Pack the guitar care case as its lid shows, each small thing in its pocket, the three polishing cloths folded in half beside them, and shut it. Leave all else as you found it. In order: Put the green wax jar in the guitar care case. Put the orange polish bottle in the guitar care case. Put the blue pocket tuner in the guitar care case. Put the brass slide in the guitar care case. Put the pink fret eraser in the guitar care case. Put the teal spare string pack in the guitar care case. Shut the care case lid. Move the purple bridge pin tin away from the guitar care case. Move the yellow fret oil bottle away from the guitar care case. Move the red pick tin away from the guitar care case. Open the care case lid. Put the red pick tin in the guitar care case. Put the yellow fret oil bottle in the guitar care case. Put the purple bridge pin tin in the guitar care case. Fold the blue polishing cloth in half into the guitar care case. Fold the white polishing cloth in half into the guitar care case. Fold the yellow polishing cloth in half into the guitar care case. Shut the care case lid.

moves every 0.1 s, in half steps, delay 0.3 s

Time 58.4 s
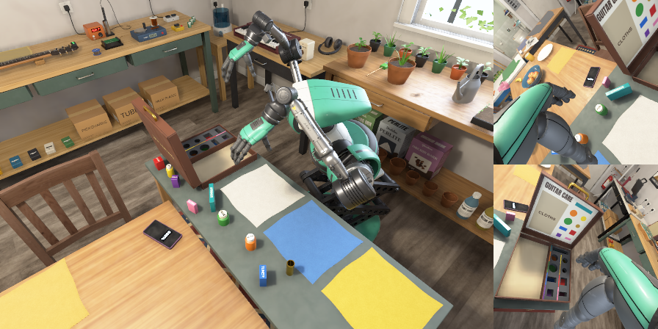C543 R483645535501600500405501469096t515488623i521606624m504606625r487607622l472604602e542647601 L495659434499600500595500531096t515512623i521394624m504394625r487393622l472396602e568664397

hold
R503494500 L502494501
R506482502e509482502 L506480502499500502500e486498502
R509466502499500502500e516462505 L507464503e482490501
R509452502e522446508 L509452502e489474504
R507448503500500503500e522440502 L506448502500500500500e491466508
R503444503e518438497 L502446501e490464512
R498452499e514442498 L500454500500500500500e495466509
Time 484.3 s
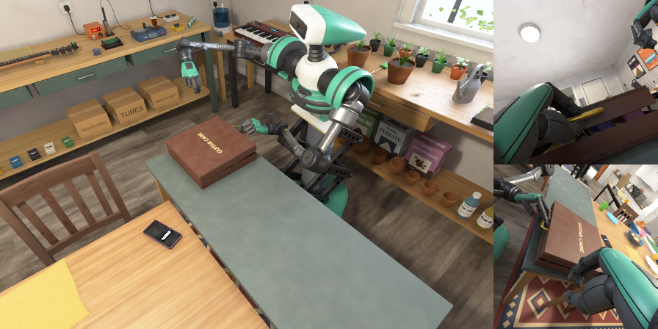C543 R425688590503600492533491406014t515532624i523561626m506562625r490540566l479539559e482663653 L478718541409537482531591527000t517458623i524447626m506455622r490457556l478458551e559710478

Rt501500500i500502500
Rt520504500i502517502m500508503r500500502
Rt541525489i504548496m500527506r499501520l500499509
Rt547543474i503564483m499568494r496532550l495511533
Rt530555460i501559472m498573482r492585541l485549543
Rt503549459i499534477m498558472r493601507l477578518
Rt489531474i499514488r496572481l483568494
Rt495510491i500503497m499507494r501518490l495536483
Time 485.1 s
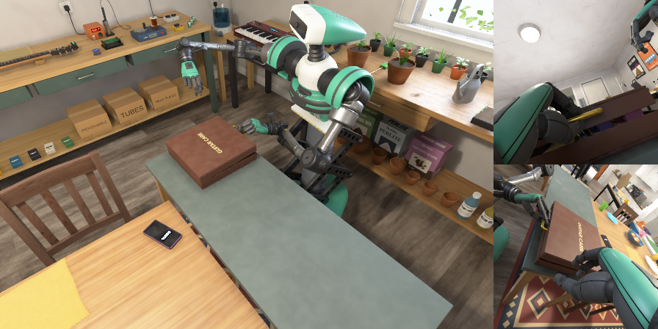C543 R425688590503600492533491406037t563562609i527617618m506611629r488553606l479543583e482663653 L478718541409536482531591527000t517458623i523447626m506455622r490457556l478458551e558710478

Rt498499502i499473516m500486511r501498502l502510492
Rt499486514i496423511m500436522r502461519l503490507 Lt500490496i498511496
Rt488477521i494407473m501399491r505415501l510447514
Rt477470521i496435447m501412448r507407459l517421487
Rt478478513m502454443r505441442l515436460 Lt501491496m499501499
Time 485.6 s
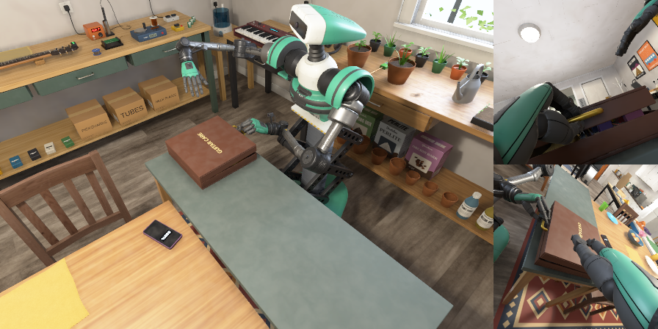C543 R425688590503600492533491406018t561598579i526623612m504640614r483635607l459619589e482663653 L478718541409536482531591527000t517458623i523447626m506455622r490457556l478458551e558710478

Rt486487506r502485454l512473454
Rt495497500i500501495m500499492
Rt498498499m500501494r500501494
R501500498l501500497 L500504503497500497500t501494498i498507497
R509502492r500500499l500500498 L502502504t501499499i500502499m500499500
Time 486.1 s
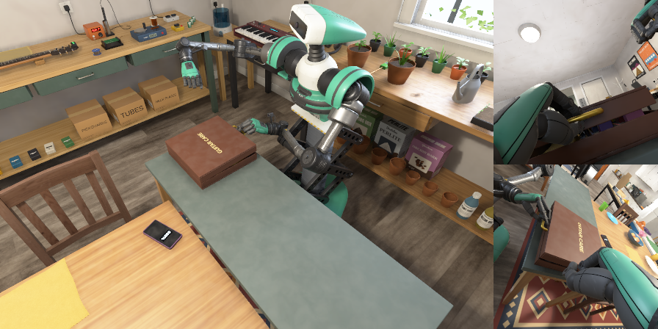C543 R425688590503600492533491406000t536567603i521541565m505539569r490537562l478537560e482663653 L478718541409536482531591527000t517458623i524447626m505455622r490457556l478458551e558710478

R519504479l500500499 Lt501501500i500499500
R534506461502502501500 L502500504t500502500i500499500m500498500
R545510447 L503500505t500503500i499499500m500497501
R551512443502502501500 Lt499503500i499499499
R551512443 L503500503t499508501i500490500m500489502r500501502l500501501
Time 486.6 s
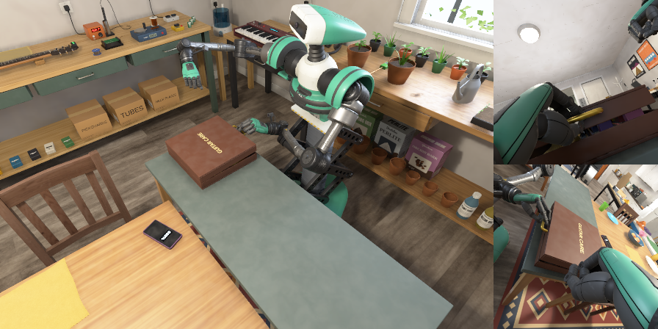C543 R428688586503600492532492406000t535565602i521542564m506540564r490537559l478538554e484662655 L478718541409537481532591526000t517459623i524445627m505455622r490457556l478458551e558710478

R549512442500502500500 L502498501t499509501i500489498m500484502r500503503l500501503
R549514442502504501500 L504498501t499507501m501487502r500502506l500501503
R549516442 L506498499i500498499m501491502r500501504l501501506
R549518442502502501500 L510498500i500502500m501494502l501501505
R545524444502504501500 L517496504t499501500m502495501r500500502
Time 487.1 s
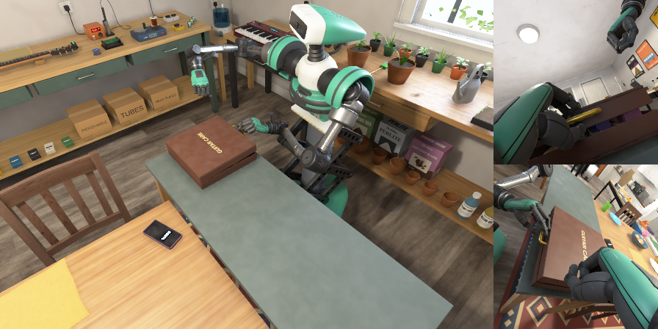C543 R442692571502600494530494405000t535565602i521542564m506540564r490537559l478538554e484663655 L478718542409537481532591526015t516468624i524434626m505442623r490459558l478459553e559710478

R544528445502504501500 L525496504i500502500m501498500
R544534448503504500500 L528496507m500501500r500500502l500500501
R544536448e488518480 L528494507r500500502
R544538448502504501500 L528496507l500501501
R542536451503504503500 L528496507r500500502e503502500
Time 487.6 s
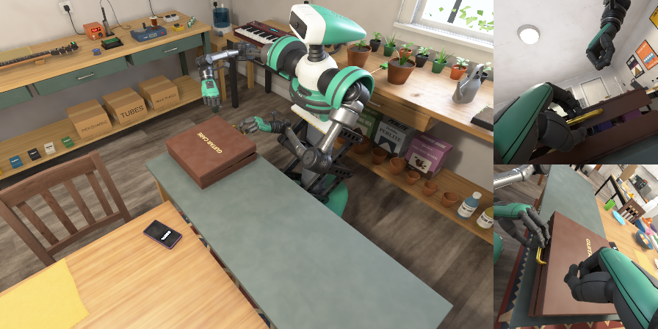C543 R454699556501600497528497404000t535565602i521542564m506540564r490537559l478538554e482668651 L483717543409537481532591526021t515470624i524435625m507434625r491460563l479460558e560711478

R538534456 L526496506
R532528464502502501500 L520496503
R523520475 L513498503
R514510486500502500500 L507498503e513508503
R505504494
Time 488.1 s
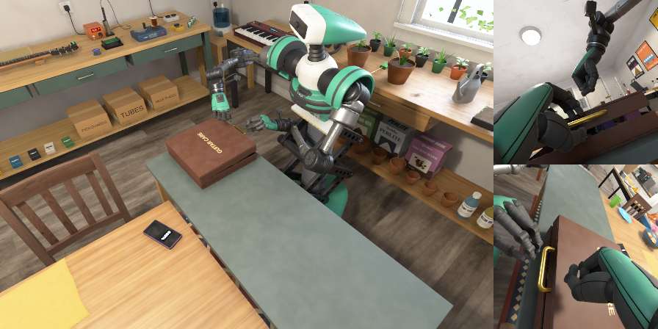C543 R465708543500600499525499403000t535565602i521542564m506540564r490537559l478538554e479675645 L490716545409537481532591526020t515470624i524436625m506436625r491460566l479461560e562712478

R501502498
R500500500
hold
hold
hold
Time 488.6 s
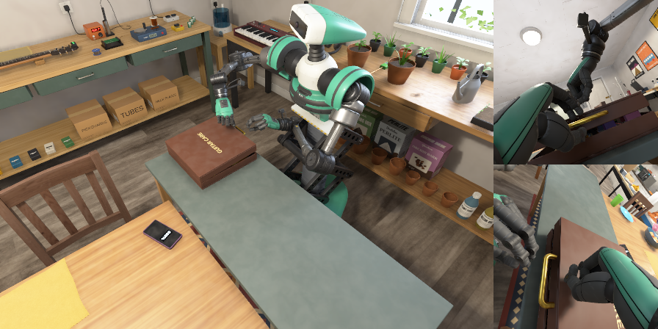C543 R468711540500600500524500403000t535565602i521542564m506540564r490537559l478538554e478676643 L492716545409537481532591526020t515470624i524436625m506436625r491460566l479461560e564713478

R498502499502500501500
R495504496504500501500
R493506492507500501500
R492506491507500501500
R492506494507500503500
R494506495507500503500
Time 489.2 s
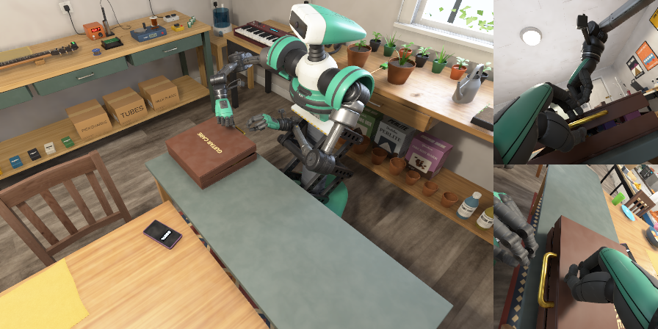C543 R467711540499600503524503403000t535565602i521542564m506540564r490537559l478538554e477677641 L492716545409537481532591526020t515470624i524436625m506436625r491460566l479461560e564713478

R495506493509500502500
R495506493507500501500
R498508496
R500510500
R499510502
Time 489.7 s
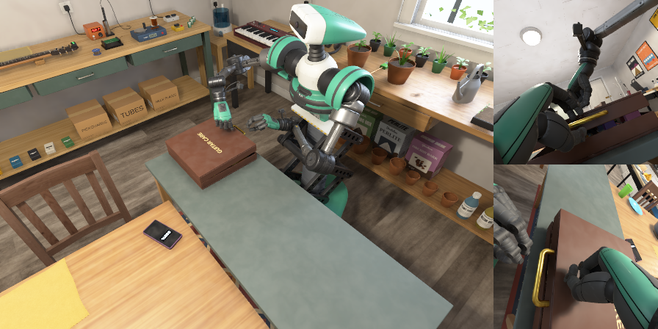C543 R465713538498600509524510403000t535565602i521542564m506540564r490537559l478538554e475678637 L492716545409537481532591526020t515470624i524436625m506436625r491460566l479461560e564713478

R500508500
R500508500
R500508500
R500510500
R500512500
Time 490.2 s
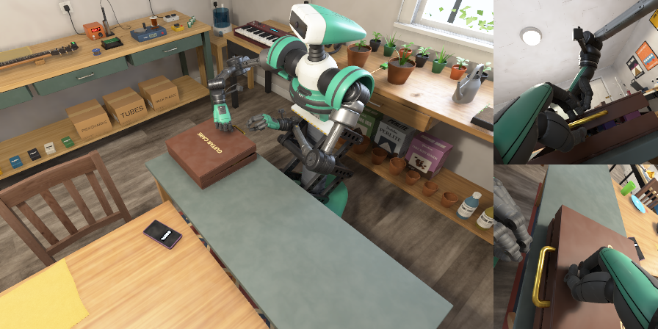C543 R465716538498599510524510404000t535565601i521542564m506540564r490537559l478538554e475679636 L492716545409537481532591526020t515470624i524436625m506436625r491460566l479461560e564713478

R500514500
R500516500t499499503
R500518500
R500518500
R500520500
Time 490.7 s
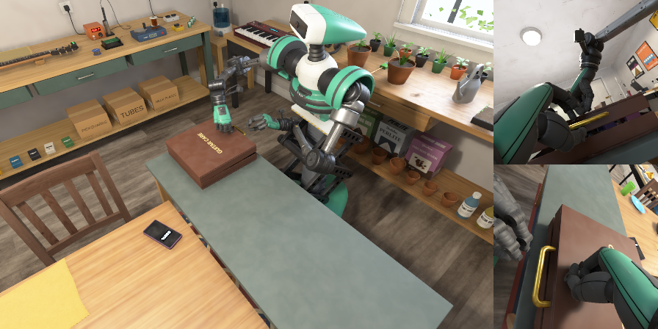C543 R465717538498600509524509403000t535567599i521542564m506540564r490537559l478538554e475680636 L492716545409537481532591526020t515470624i524436625m506436625r491460566l479461560e564713478

R501522498t499497505
R500524497t499497506
R498524499
R500524500t499496506
R500526500t499496507
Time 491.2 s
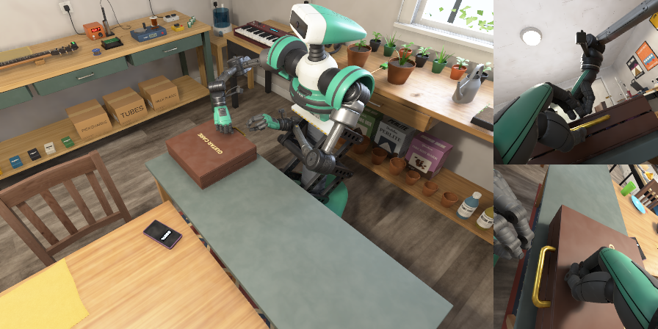C543 R465719538498600509524509403000t535567599i521542564m506540564r490537559l478538554e476680637 L492716545409537481532591526020t515470624i524436625m506436625r491460566l479461560e564713478

R500528500t499495508
R500532500
R500536500t498494509
R497502497503500500500
R498500496504500501500t498493511
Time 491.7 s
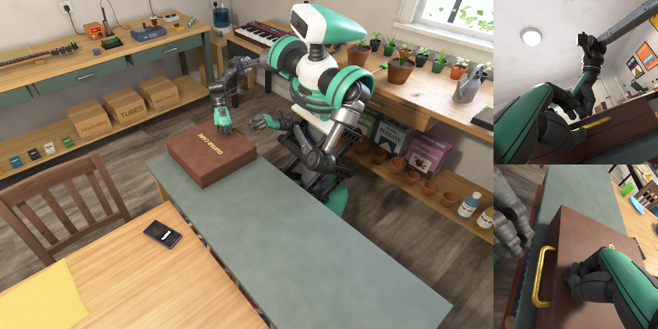C543 R465720538498600507524508403000t534568597i521543564m506540564r490537559l478538554e476681637 L492715546409537481532591525020t515470624i524436625m506436625r491460566l479461560e564713478

Rt499492510
R500508503t499494508
hold
hold
R499502507506500502500t499493507 Lt500506500i500495500m500495500
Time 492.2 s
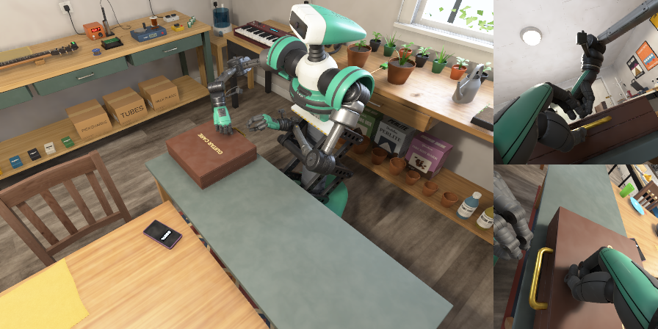C543 R465719537499600507525508403000t534566602i521542564m506540564r490537559l478538554e476681636 L492716545409537481532591526020t515470624i524436625m506436625r491460566l479461560e564713478

R497490513 Lt500511500i500489500m500489500
R492472527503502503500t499493507 Lt500516500i500485500m500484500
R487456538499502502500t500496503 Lt500515500i500485500m500485500
R481454552497502500500t501503496
R476464562498502499500t501505494
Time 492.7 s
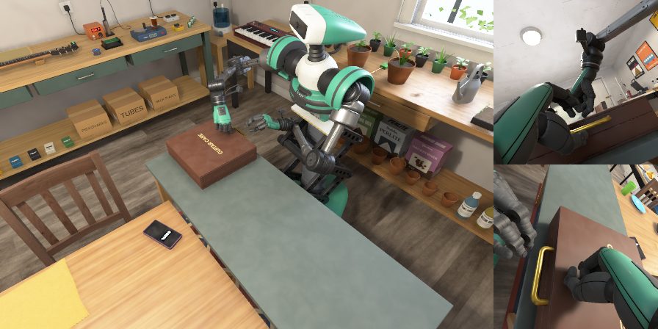C543 R464716540498600510524510403000t533560609i521542564m506540564r490537559l478538554e476679638 L491716545409537481532591526040t515480624i524425625m506425625r491460566l479461560e564713478

R471472569497502497500t501505494
R470478573496504499500
R470480573496504499500
R470480573496502499500
R472482567496502499500t500501499
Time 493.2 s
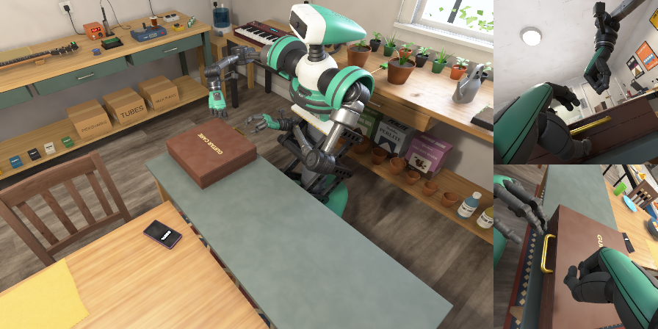C543 R458707555498600506522507403000t534564604i521542564m506540564r490537559l478538554e481670649 L492716545409537481532591526059t515490624i524416625m506416625r491460566l479461560e564713478

R476484558
R483488540498502499500
R490494525
R496498512
hold
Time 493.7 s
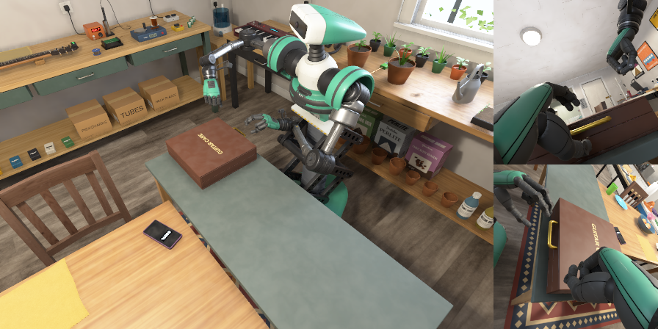C543 R450702573499600503519503402000t535564603i521542564m506540564r490537559l478538554e492653662 L492716545409537481532591526059t515490624i524416625m506416625r491460566l479461560e564713478

hold
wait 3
R502502501
hold
hold
hold
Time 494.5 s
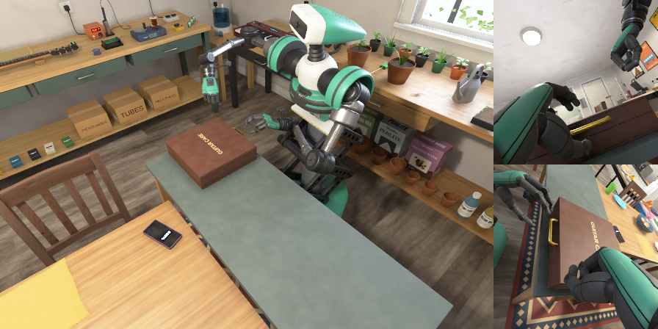C543 R450702575499600503519503402000t535564603i521542564m506540564r490537559l478538554e493652663 L492716545409537481532591526059t515490624i524416625m506416625r491460566l479461560e564713478

R500494500 L500496500e515504504
R500482500e502488501 L500484500e544506509
R502466501499500502500e503476503 L502468501e566496517
R503454503e504470501 L503454500499500502500e569482522
R502444501e501470498 L503446500e564474523
R503448500e500474497 L500446500e554472523
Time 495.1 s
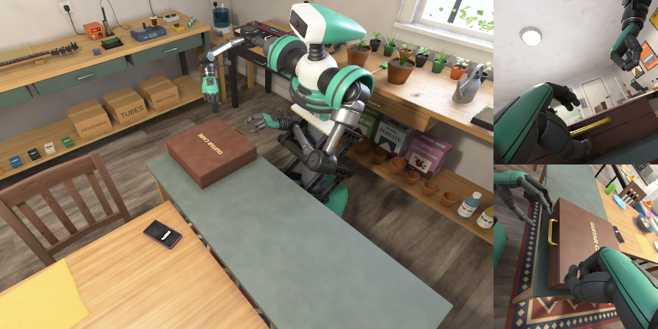C543 R450699575499600503519503402000t535564603i521542564m506540564r490537559l478538554e493649663 L491713545409537481532591526059t515490624i524416625m506416625r491460566l479461560e571714480

R498454499e500476497 L500454500e542468521
R498462499e501476498 L500462500502500501500e535464518
R500460500e501476498 L500460500e532464518
R500462500e503476497 L500460500e530464517
R500462500e501476496 L500462500e530464517
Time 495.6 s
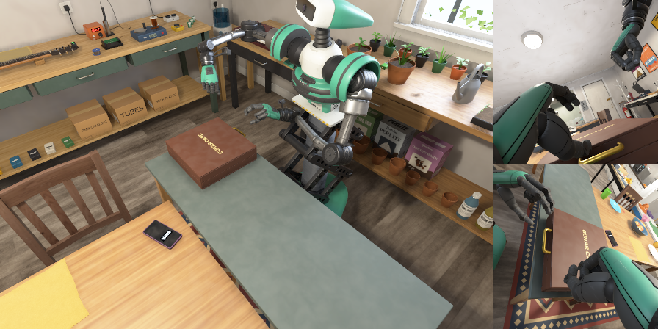C543 R450685575499600502519502402000t535564603i521542564m506540564r490537559l478538554e493642663 L492700545409537481532591525059t515490624i524416625m506416625r491460566l479461560e585705486

R500462500e501478496 L500462500e531464519
R500464500e501480496 L500462500e534464522
R498470499e502480494 L500468500e532464523
R500482500e501488496 L500482500501500498500e531474522
Le525490517
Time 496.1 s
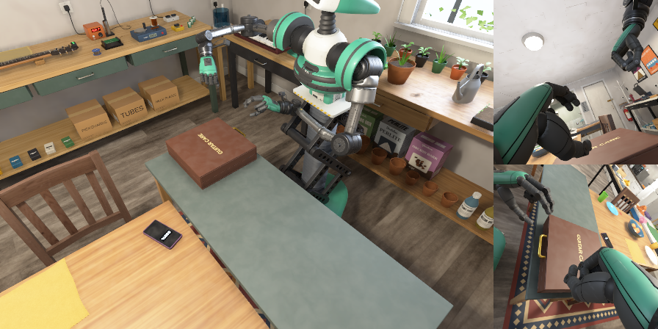C543 R450675575499600502519502402000t535564603i521542564m506540564r490537559l478538554e494635662 L492689545409537481532591525059t515490624i524416625m506416625r491460566l479461560e593696491

R500502500501502498500
R498500499
hold
hold
Ri500498502
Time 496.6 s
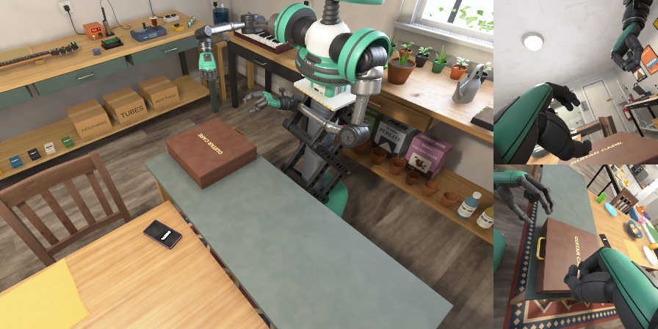C543 R450672575499600503518503402000t535564603i521542564m506540564r490537559l478538554e494634661 L492686545409537481532591526059t515490624i524416625m506416625r491460566l479461560e598692495

Rt499491508i499493519m500499508r500499503 L501498498
Rt495468521i500506547m500506534r500498522l501496509
Rt491443523i501542559m499531555r498517552l500502535
Rt488440512i502564542m498564549r497555558l496532552
Rt486453500i500557513m499559526r497570537l491564539
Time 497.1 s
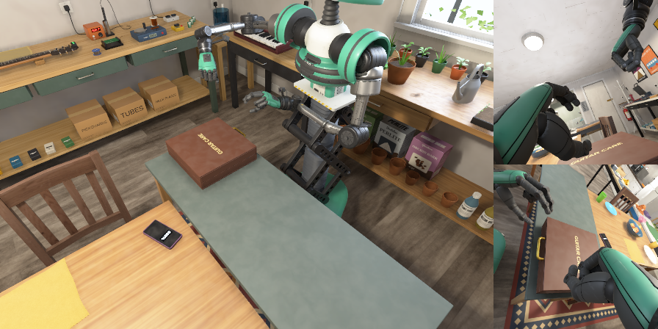C543 R450672575499600503518503402000t535559608i520536574m506539569r490536561l478537555e494634661 L492686545409537481532591526059t515490624i524416625m506416625r491460566l479461560e598692495

Rt488475495i500529497m500536505r499552511l493560514
Ri500511497m500513499l499533496
Ri500504499r500507499l501512494
Rt499499500l501507496
Rm500501500
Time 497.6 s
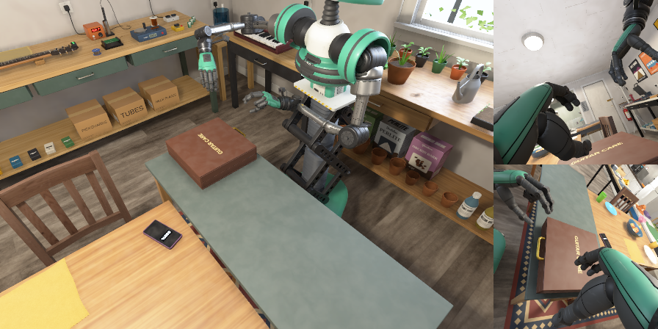C543 R450672575499600503518503402096t517490624i521603625m504603626r487602623l471595607e494634661 L492686545409537481532591526059t515490624i524416625m506416625r491460566l479461560e598692495

Rl500501500
Rl501500500
Rl500501500
hold
hold
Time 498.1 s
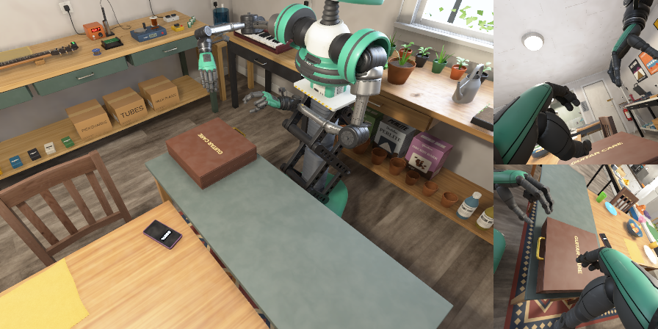C543 R450672575499600503518503402096t515488623i521606624m504606625r487606622l472604603e494634661 L492686545409537481532591526059t515490624i524416625m506416625r491460566l479461560e598692495

hold
hold
hold
hold
hold
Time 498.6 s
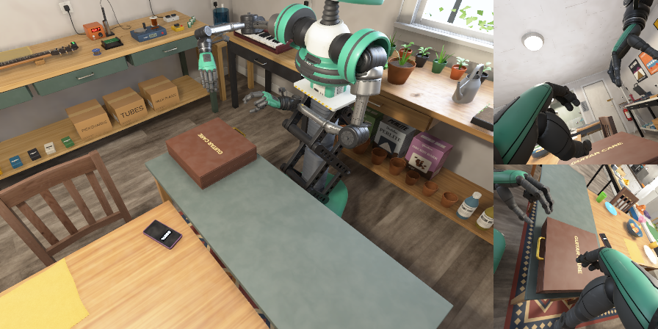C543 R450672575499600503518503402096t515488623i521606624m504606625r487606622l472604602e494634661 L492686545409537481532591526059t515490624i524416625m506416625r491460566l479461560e598692495

hold
hold
hold
hold
hold
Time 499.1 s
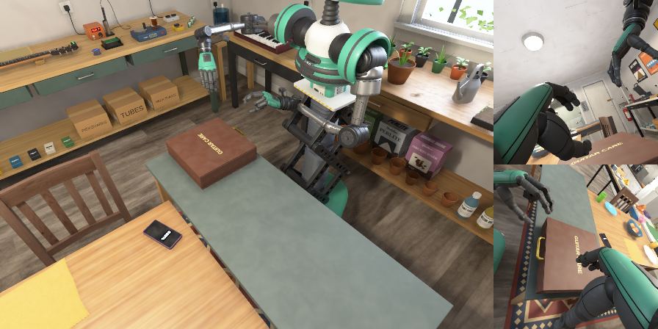C543 R450672575499600503518503402096t515488623i521606624m504606625r487606622l472605602e494634661 L492686545409537481532591526059t515490624i524416625m506416625r491460566l479461560e598692495

done
